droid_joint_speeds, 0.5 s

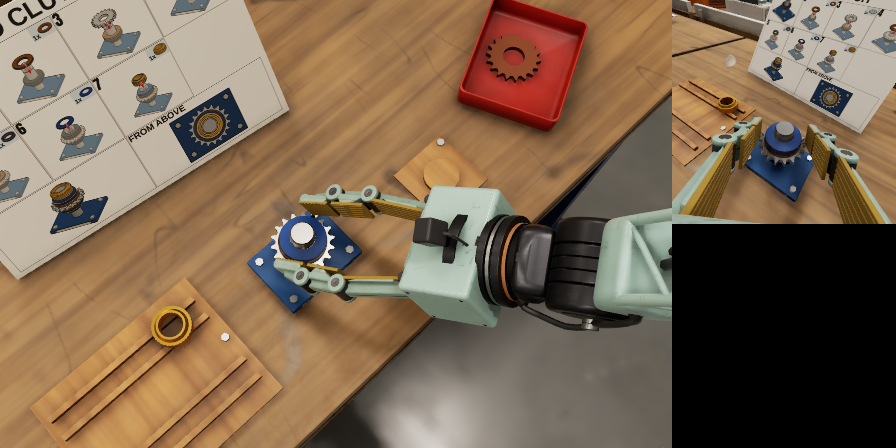R joints 6 48 113 136 43 15, 981 53 95, 74 39 -55, 47 -88 0, 72. Torso joints 167. Camera 753 228 930, 25 -24 -94, -68 -74 1

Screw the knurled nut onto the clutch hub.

[-0.03, -0.14, -0.10, -0.38, -0.27, 0.38, 0.59, 0.000]
